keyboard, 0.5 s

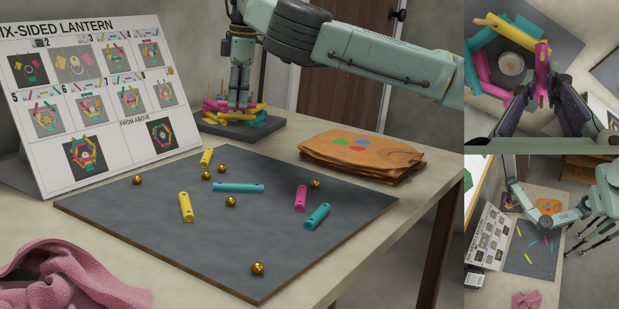R 40 330 1332, 0 100 0, 5 0 -100, 16. Base. Camera 415, 3 33 94, 100 -8 0

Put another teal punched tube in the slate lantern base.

> r4 z15
